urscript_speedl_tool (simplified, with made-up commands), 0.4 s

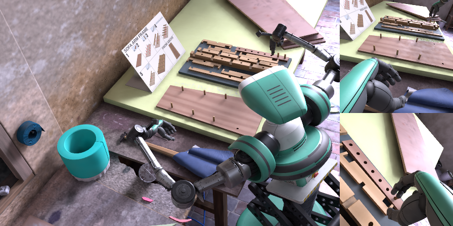R 431 1293 1691, 0 100 -1, 17 1 99, 28, tips 15 25 125, 24 68 126, 7 69 125, -10 40 66, -21 39 59. L -142 1273 1105, 66 75 -3, -4 -1 -100, 31, tips 15 -24 124, 22 -70 126, 4 -70 125, -13 -71 121, -27 -72 109. Base. Camera 1445, -9 71 70, 99 12 0

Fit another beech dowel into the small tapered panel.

right: speedl(in_tool([-0.075, 0.096, 0.070, 0.01, -0.02, 0.12]), a=5)
right: rq_move(179)
right: set_thumb([0.000, 0.000, 0.000])
right: set_index([0.000, 0.000, 0.000])
right: set_middle([0.000, 0.000, 0.000])
right: set_ring([0.000, 0.000, 0.000])
right: set_little([0.000, 0.000, 0.000])
left: speedl(in_tool([0.000, 0.000, 0.000, 0.00, 0.00, 0.00]), a=5)
left: rq_move(171)
left: set_thumb([0.000, 0.000, 0.000])
left: set_index([0.000, 0.000, 0.000])
left: set_middle([0.000, 0.000, 0.000])
left: set_ring([0.000, 0.000, 0.000])
left: set_little([0.000, 0.000, 0.000])
set_base([0.000, 0.000, 0.000])
